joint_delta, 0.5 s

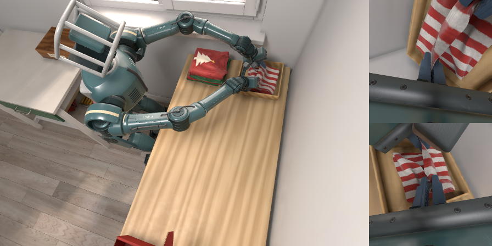R joints 89 -3 -105 43 -79 24 -33, 699 128 104, 57 59 -56, 82 -38 43, 8. L joints 95 21 -109 48 -95 50 -59, 744 222 90, 58 3 -81, -81 7 -58, 2. Torso joints 290. Base. Camera 525 -567 1045, -17 41 -89, 99 9 -14

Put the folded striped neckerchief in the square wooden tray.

R452486572450576588379497 L484514498520507509500498
